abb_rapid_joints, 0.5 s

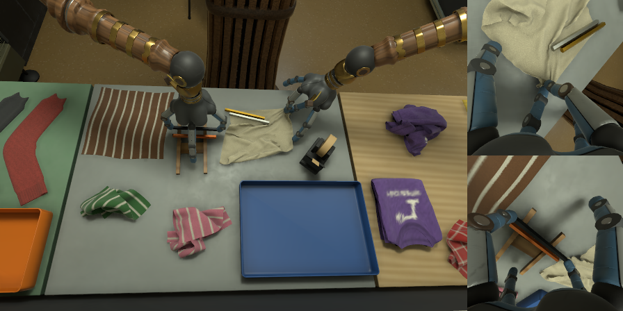R joints 62 60 -119 117 50 -82 -22, 485 -199 46, 0 0 -100, 3 100 0, 144, tips 0 -85 179, 116 0 177, 0 79 179, -116 0 177. L joints 53 82 -147 123 42 -25 -173, 391 143 29, 0 -45 -90, 7 -89 45, 0, tips 0 11 182, 116 0 177, -2 -4 181, -115 0 177. Torso joints 479. Base. Camera 890 -125 800, -37 7 -93, 1 100 7
T_ROB_R: MoveAbsJ [62.0,60.0,-119.0,117.4,49.7,-81.6,-22.0], vmax, fine, tool0;
T_ROB_R: g_MoveTo 144.1;
T_ROB_R: Set_thumb [0.0,-85.1,179.1];
T_ROB_R: Set_index [116.4,-0.3,176.6];
T_ROB_R: Set_middle [0.2,78.6,178.8];
T_ROB_R: Set_ring [-116.4,0.1,176.8];
T_ROB_L: MoveAbsJ [52.6,82.2,-146.5,123.1,41.6,-25.3,-172.5], vmax, fine, tool0;
T_ROB_L: g_MoveTo 0.0;
T_ROB_L: Set_thumb [0.0,10.9,182.2];
T_ROB_L: Set_index [116.0,0.0,177.1];
T_ROB_L: Set_middle [-1.7,-4.2,181.1];
T_ROB_L: Set_ring [-115.1,0.0,177.2];
Set_torso [478.8];
Set_base [0.0,0.0,0.0];

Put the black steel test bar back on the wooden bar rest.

T_ROB_R: MoveAbsJ [62.5,59.9,-120.3,115.5,49.2,-79.4,-24.4], vmax, fine, tool0;
T_ROB_R: g_MoveTo 129.6;
T_ROB_R: Set_thumb [0.0,-68.8,179.1];
T_ROB_R: Set_index [116.5,-0.3,176.6];
T_ROB_R: Set_middle [0.2,55.0,176.8];
T_ROB_R: Set_ring [-116.4,0.1,176.7];
T_ROB_L: Set_thumb [0.0,-21.3,161.0];
T_ROB_L: Set_index [115.6,0.0,177.3];
T_ROB_L: Set_middle [-0.3,36.3,152.6];
T_ROB_L: Set_ring [-115.5,0.0,177.5];
Set_base [0.1,0.0,0.0];
